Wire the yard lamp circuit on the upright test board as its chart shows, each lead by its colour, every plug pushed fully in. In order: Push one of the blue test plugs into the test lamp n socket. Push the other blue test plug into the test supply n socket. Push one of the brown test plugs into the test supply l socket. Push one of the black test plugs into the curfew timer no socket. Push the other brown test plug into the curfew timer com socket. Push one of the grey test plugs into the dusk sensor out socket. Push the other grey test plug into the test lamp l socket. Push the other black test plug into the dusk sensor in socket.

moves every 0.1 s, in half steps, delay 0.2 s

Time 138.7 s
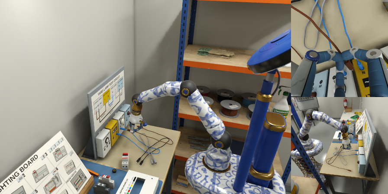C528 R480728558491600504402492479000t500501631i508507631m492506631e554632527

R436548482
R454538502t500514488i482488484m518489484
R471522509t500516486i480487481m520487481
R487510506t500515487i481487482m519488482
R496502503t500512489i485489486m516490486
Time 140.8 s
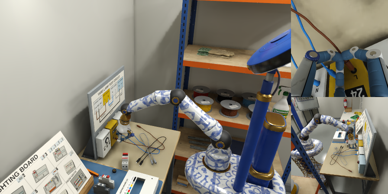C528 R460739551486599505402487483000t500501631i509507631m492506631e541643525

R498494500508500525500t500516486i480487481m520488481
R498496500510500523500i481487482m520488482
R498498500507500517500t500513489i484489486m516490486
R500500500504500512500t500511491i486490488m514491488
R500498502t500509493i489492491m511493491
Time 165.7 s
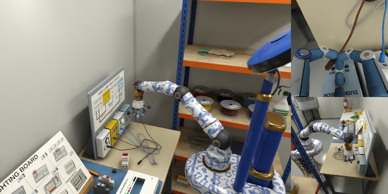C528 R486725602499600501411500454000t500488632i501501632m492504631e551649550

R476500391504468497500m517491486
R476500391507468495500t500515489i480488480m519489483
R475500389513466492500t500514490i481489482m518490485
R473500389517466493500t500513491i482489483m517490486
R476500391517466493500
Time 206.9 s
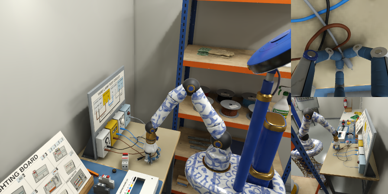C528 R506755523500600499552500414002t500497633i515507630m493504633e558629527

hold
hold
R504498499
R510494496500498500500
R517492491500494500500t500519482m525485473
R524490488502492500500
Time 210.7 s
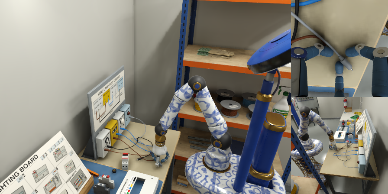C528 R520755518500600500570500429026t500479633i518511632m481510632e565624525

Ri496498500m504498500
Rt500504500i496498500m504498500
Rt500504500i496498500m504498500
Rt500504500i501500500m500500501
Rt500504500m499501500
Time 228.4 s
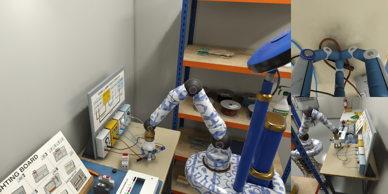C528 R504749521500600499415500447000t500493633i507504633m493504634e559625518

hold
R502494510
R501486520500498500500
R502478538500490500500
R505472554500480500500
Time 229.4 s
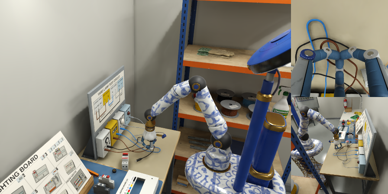C528 R505741538500600499432500427000t500493633i507504633m493504634e565624525

R504542562500470500500
R501548544502484500500
R500544524
R500530510
R501514504
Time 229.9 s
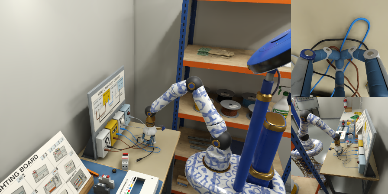C528 R507749556501600499460500408000t500493633i507505633m493504634e563630538

hold
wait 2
Rt500516488i478487479m523487478
Rt500498503i495497499m505497498
Rt500473512i521512511m478512511
Rt500463512i532518512m468519512
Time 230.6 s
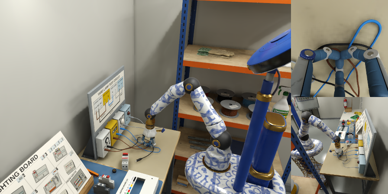C528 R507753557501600500460500408000t500493633i507505633m493504634e561632539

Rt500461509i537522511m464522511
Rt500469503i537520507m469518506
Rt500478500i536518504m471515503
Rt500484499i539517503m471514503
Rt500488498i541516502m469515502
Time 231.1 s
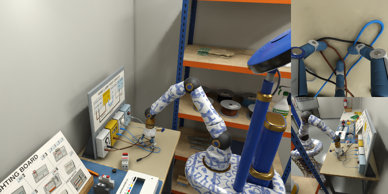C528 R506752557500600500460500408045t500463644i521516642m477516644e562632539

Rt500490499i544516501m469514501
Ri547516500m467515500
R508510499500500498500i550516498m465515499
R508510497t500490502i552516497m465515498
Rt500490503i554515496m464514498
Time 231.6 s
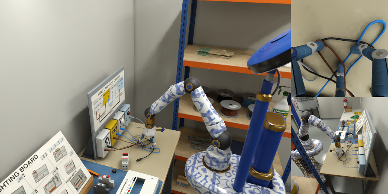C528 R506752557500600500461500408057t500457641i524521644m471520645e562632539

Rt500490504i556515495m463514498
Ri557514494m461515497
Rt500490504i555513494m461515497
Ri554511493m460515496
Rm461514495
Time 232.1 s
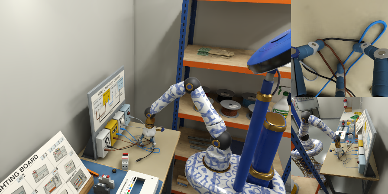C528 R505751557500600500461500408066t500457644i531523645m466522646e562632539

Rt500489502i550510492m462513494
Rt500489502i548509492m462513494
Ri549509492
Rt500489502i549508492m462512494
hold
Rt500488502i548508492m462512494
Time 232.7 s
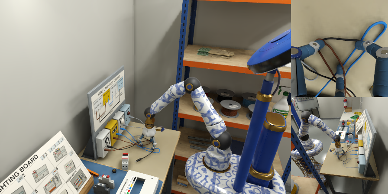C528 R505751557500600501461501408071t500457646i536523645m462524647e562632538

hold
Rt500488501i547508492
Rm464512494
Ri546508493
Rm466512494
Rm467512494
Ri546507493
Rm468512495
R508512501i545507493
R510508500t500487500m469512495
R510504498
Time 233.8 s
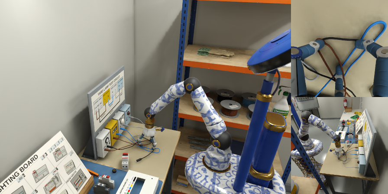C528 R505751557500600501461501408074t500456647i538522645m458523647e562632538

R508500499m470511495
R508496501i543507493
R508494501t500490500i538508494m472511496
R505492503t500505499i475495503m517494500
R505494505t500521495i441483500m546479495
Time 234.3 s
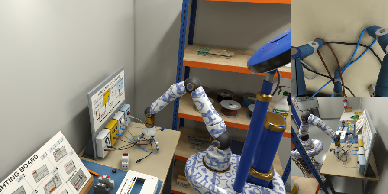C528 R506750557500600500461500408114t500454646i576526641m438529645e563631538

R505496505t500533489i427474488m560470484
R503496504i447479483m546475483
R500496500t500514486i474489487m523488488
R500494500t500472509i527517511m472517512
R500492500t500468512m468520514
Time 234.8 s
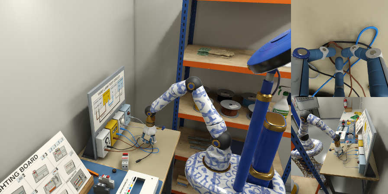C528 R507748557501600500461500408005t500485636i508504633m493503633e564630538

R500484500t500473512i530518512m470518512
R500474500
R500466500t500498500
R500460498
R500458498t500498500
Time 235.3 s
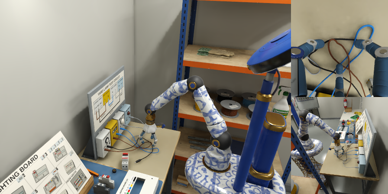C528 R507744557501600500461500408071t500456647i538522647m463521647e565629537

R502462500t500499500
R500470502t500499500
R500482500
R500490500
R500496500
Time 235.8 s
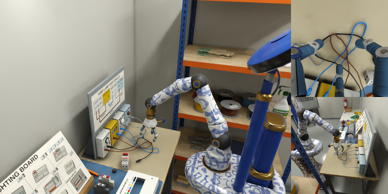C528 R506734557500600500461500408074t500455647i539523647m461522647e569625533

hold
hold
R494498487500494500500t500506496i495497495m505497494
R487492472500484500500t500510491i490494488m510494487
R480486451500468500500t500512487i489494486m511494486
R473484434500452500500t500511490i491494491m509495491
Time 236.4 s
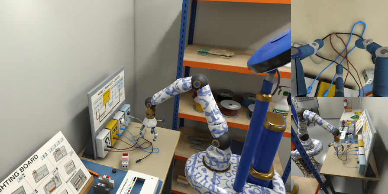C528 R506733556501600500462500407072t500456646i538522646m462522646e570625533

R467484426500442500500t500508494i492495496m508496496
R468484428500436500500t500505498i497498499m503498499
R470490428500434500500t500503499i496498499m504498499
R470500428500436500500t500501501m501499499
R468518430498440500500t500499502i491495496m508495496
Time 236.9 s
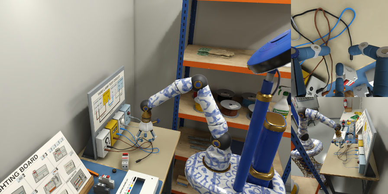C528 R499729541501600500501500400041t500471633i525514633m476514633e568624529

R471532436498448500500t500495502i499499500m501499501
R480534453500466502500t500502499m500500501
R489526471500484502500t500504498i503502502
R494512489
R498504498
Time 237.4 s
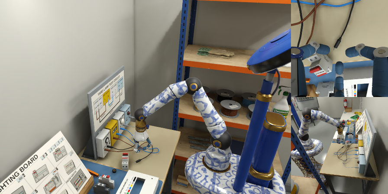C528 R491733522501600500554500416034t500470635i519511631m480511631e560628528

hold
hold
R505510503
R507524505
R512544508
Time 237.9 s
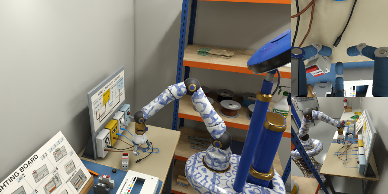C528 R490736520500600500557500418034t500475632i521512633m478512632e559629528

R514560512
R512566508
R507560505500502500500
R504542501
R502526500
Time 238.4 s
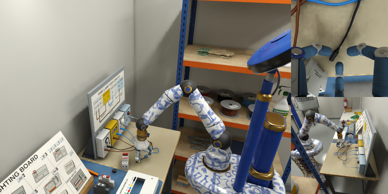C528 R493750522500600500557500418034t500475632i521512633m478512632e555633531

R500512500
hold
hold
Rt500505500i496498500m504498500
R500504500
Rt500505500
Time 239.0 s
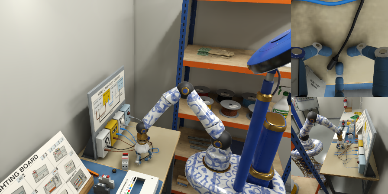C528 R494755522500600500557500418034t500475632i521512632m478512632e551636532

Rt500503501i497498501m504498501
Rt500502501i497498501
Rt500503501i497498501m504498501
Rt500503500i496498500m504498500
Rt500504500i496498500m504498500
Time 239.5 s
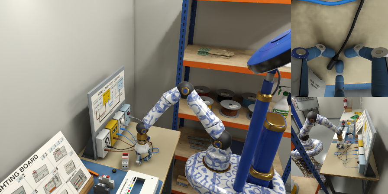C528 R493755522500600500557500418021t500481632i516509632m484509632e551636532

Rt500504500i496498500m504497500
Ri497498501
Rt500498501i497498501m499500501
Rt500497500i496498500
Ri496498500
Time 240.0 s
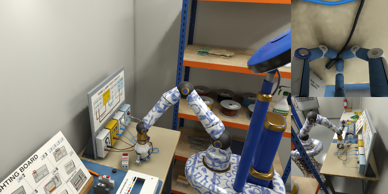C528 R493755522500600500557500418012t500486632i511507632m488507632e551636532

Ri496498500
Ri497498501
Ri497498501
Ri497498501
Ri496498501
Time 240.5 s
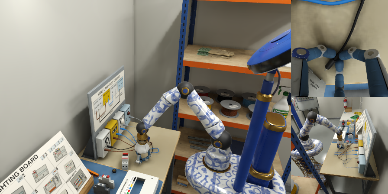C528 R494755522500600500557500418009t500483632i506504632m488507632e551636532

Ri496498501
Ri496498501
Rt500507496i493495493m509495494
Rt500515491i485491484m518490486
Rt500520486i480488474m524487477
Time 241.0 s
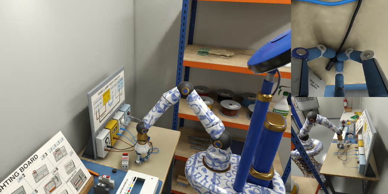C528 R494755522500600500557500418006t500483632i501501632m487507632e552636532

Ri480488477m522488480
Rt500516490i481489481m519490484
Rt500512492i485491485m515492488
Rt500509495i488493490m511494492
Rt500511494i486492488m513492490
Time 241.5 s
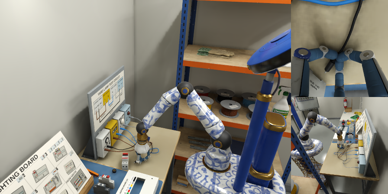C528 R494756522500600500557500417000t500487631i501501630m491505630e551636532

Rt500509495i489493490m511494492
R500496502t500512493i485491486m515492489
R500490500t500514491i483490483m517490486
R500470500m516491486
R500438500t500510494i488492489m512493491
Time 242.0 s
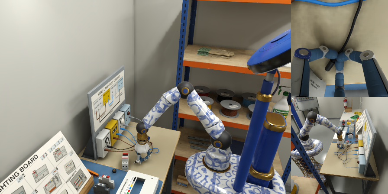C528 R494755522500600500557500418000t500487632i501501631m491505631e552635532

R501412508500508500500t500508495i489493491m510494493
R504398522500518500500t500509494i488492489m512493491
R504408548498528500500t500512492i486491486m514492489
R505434578498534498500t500514491i483490483m517490486
R505462601500540498500t500515489i481488480m519489483
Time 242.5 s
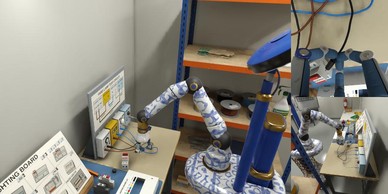C528 R494737524499600500551501414000t500487632i500501632m491505631e561627529

R504486611500542500500t500517487i479487477m521488481
R505498615499544504500t500519486i478486474m523487478
R505500617499546506500t500516489i481488480m519489483
R507500614501546508500t500514491i483489483m517490486
R507500612502544510500t500514489i482488481m518490484
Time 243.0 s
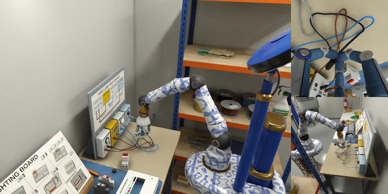C528 R495727554498600499511499401000t500488632i501501632m492505631e567627535

R503502613502540510500t500515489
R498506612504534510500t500514490i482489482m517490485
R483518606504526510500t500516489i481488480m519489483
R461532594503516508500t500517487i479487476m521488480
R449542573503508506500t500519485i477486473m523487477
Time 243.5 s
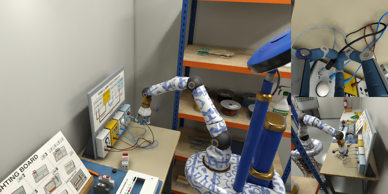C528 R495729586490599502473499404000t500488632i501501632m492505632e567633545

R449540545
R459530521
R475518508
R488506502t500517487i478486476m521487480
Rt500514490i482488482m517490485
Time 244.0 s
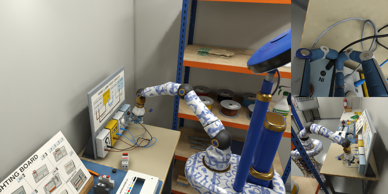C528 R483738600487599504468499405000t500488632i501501632m492505632e557649555

R500500498i482489482
hold
hold
R496498501
R490498504
R488498504502502500500
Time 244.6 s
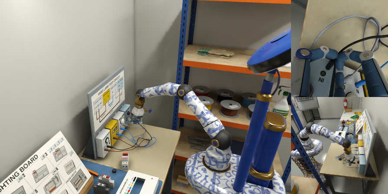C528 R483739600487599504468500405000t500488633i501501632m492505632e556650555

R487498506
R488500504
R490502504
R492502501
R492502501
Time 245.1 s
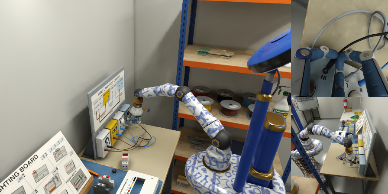C528 R480738602487599505467500405000t500488633i501501632m492505632e554653556

R494500501501500504500
R496498503504500512500
R496494503507500519500
R496494501508500523500
R496496501508500525500t500515489i481488481m518489484
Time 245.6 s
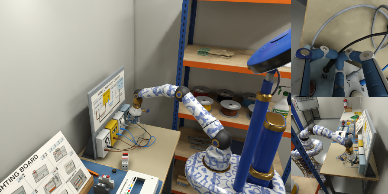C528 R478739602483598506467500405000t500488633i501501632m492505632e554653556

R496496501510500525500t500517487i479487477m520488481
R498496500507500519500t500518485i478486474m522487478
R498498500504498513500t500519485i477485473m523487477
hold
R498500500500500502500
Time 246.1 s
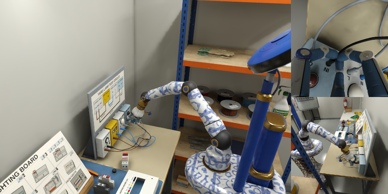C528 R477737602463592514467501406000t500488632i501501632m492505632e563644555

hold
hold
R492500501
R488500504
R483500505t500516487i479488477m521488480
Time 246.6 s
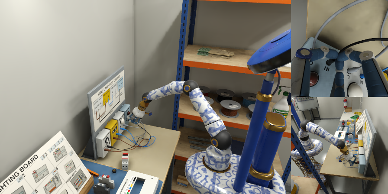C528 R477738602460591515467501406000t500488632i501501632m492505632e564644556

R481500507t500514489i481489481m518490484
R481498507t500512492i484491485m515492488
R479500506t500509494i487492489m512493491
Rt500507496i490494492m509495494
Rt500504498i493496496m505497497
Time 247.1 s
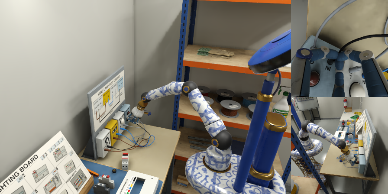C528 R475737603460591514467501406000t500489632i501501632m492504632e563645556

R487500504t500504498i494497497m504498498
Ri494496496m505497497
hold
R490500502t500499498i501501498m500500498
R496500501t500489499i515509500m489506500
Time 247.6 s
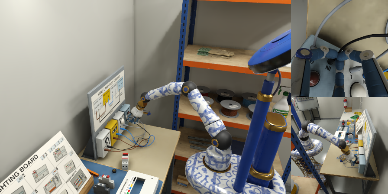C528 R474737603460591514467501406000t500487633i502501633m491505632e562646556

R498502500t500482500i524514500m482510500
R504504499t500483501i524514500
R506500497t500490501m489506501
R506494497500502498500t500496500i507504500m494504500
R517472495m497501500
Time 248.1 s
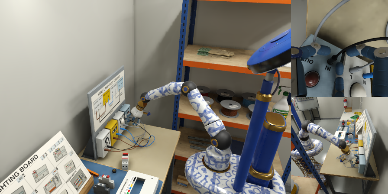C528 R474738603460591514467501405040t500470633i523514633m476514632e562645556

R537444492495500497500m499501500
R560426494488496490500
R573420500481494481500
R581422509476492476500
R588428516473492474500
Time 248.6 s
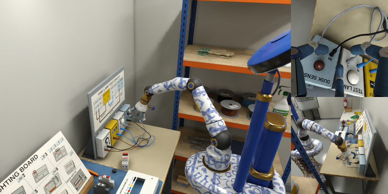C528 R484725602465593509468497405048t500468633i528516633m473516633e569639554

R586436520476494478500
R578444517481494481500
R557460511486496488500
R536476508493498493500
R517488503
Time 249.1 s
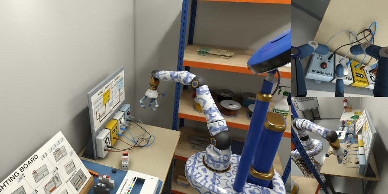C528 R507707606484598489472484405048t500468633i528516633m473516633e576638556

hold
R500500500
hold
hold
hold
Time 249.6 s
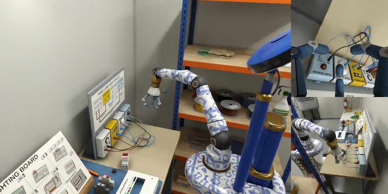C528 R510705606486598487472483406048t500468633i528516633m473516633e577638557

R500500500
hold
hold
hold
hold
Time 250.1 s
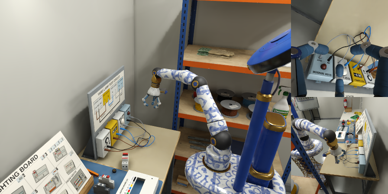C528 R510705606486598487472483406048t500468633i528516633m473516633e577638557

hold
hold
hold
hold
hold
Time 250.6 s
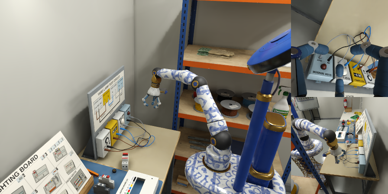C528 R510705606486598487472483406048t500468633i528516633m473516633e577638557

done
